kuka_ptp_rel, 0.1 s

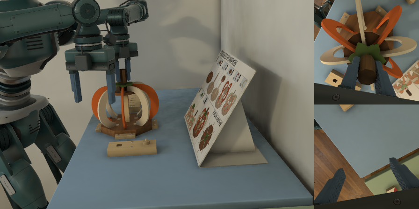R joints 96 56 -87 98 -86 97 -50, 473 -290 229, 0 0 -100, 100 4 0, 82. L joints 97 33 -94 118 -85 87 -143, 370 86 191, 0 0 -100, 73 69 0, 26. Torso joints 406. Base. Camera 912 -1013 455, -34 89 -29, 94 34 -6

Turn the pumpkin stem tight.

R: PTP_REL {A1 0.08, A2 -0.06, A3 0.03, A4 -0.09, A5 0.06, A6 0.10, A7 -0.02}
L: PTP_REL {A1 0.64, A2 0.00, A3 -0.56, A4 -0.10, A5 0.39, A6 -0.41, A7 -3.80}
L: GRIP(0.0)
SET_torso({t1 -0.9})
